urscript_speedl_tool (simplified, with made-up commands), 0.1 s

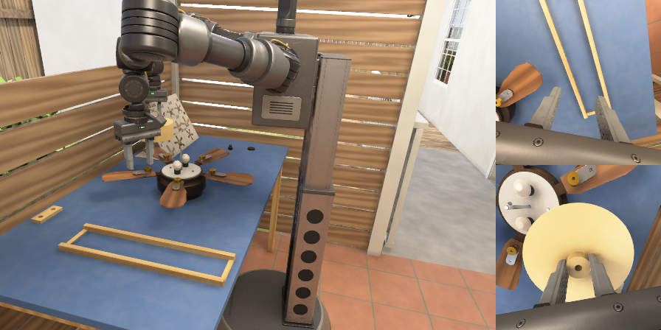R -368 382 1358, 0 100 0, -99 0 -14, 29. L -278 370 859, 0 100 0, -71 0 -70, 48. Base. Camera 1436, 2 39 92, 100 -6 0

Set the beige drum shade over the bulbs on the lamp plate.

right: speedl(in_tool([0.160, -0.180, 0.004, 0.00, 0.00, 0.00]), a=5)
right: rq_move(213)
left: speedl(in_tool([0.000, 0.000, 0.000, 0.00, 0.00, 0.00]), a=5)
left: rq_move(143)
set_base([0.000, 0.000, 0.00])
